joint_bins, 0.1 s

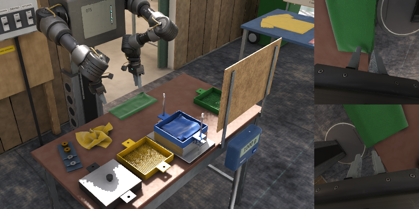R joints 76 6 -129 140 -65 -52 145, 246 -108 66, 10 21 -97, 95 -32 3, 26. L joints 84 -9 -138 140 -71 -45 135, 268 135 76, 17 0 -98, -96 23 -17, 27. Torso joints 828. Base. Camera 1505 -1011 1049, -57 61 -55, 72 69 1

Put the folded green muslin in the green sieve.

123 144 135 129 138 130 114 62 131 131 134 125 131 135 111 67 128 128 128 128
